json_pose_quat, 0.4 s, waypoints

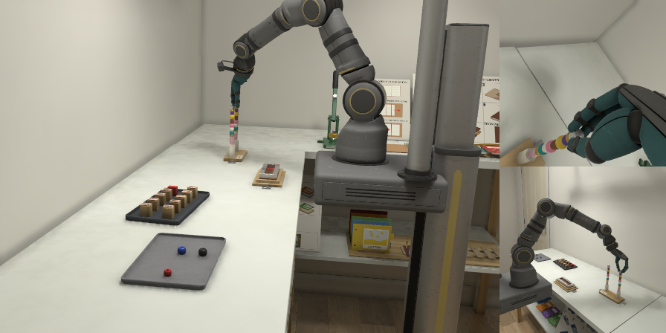R 446 -331 972, 0 1 -100, 27 -96 -1, 4, tips 10 33 104, 20 48 105, 5 50 106. Base. Camera 181 1403 1174, 12 -97 -23, -99 -13 3
{"arm": {"position": [0.446, -0.331, 0.972], "rotation": [0.005, -0.991, -0.135, -0.001], "gripper": 0.004, "thumb": [0.010, 0.033, 0.104], "index": [0.020, 0.048, 0.105], "middle": [0.005, 0.050, 0.106]}, "base": [0.000, 0.000, 0.000]}

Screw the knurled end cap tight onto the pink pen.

{"arm": {"position": [0.446, -0.331, 0.973], "rotation": [0.002, -0.993, -0.118, 0.001], "gripper": 0.000, "thumb": [0.016, 0.046, 0.099], "index": [0.019, 0.043, 0.103], "middle": [0.005, 0.039, 0.101]}}
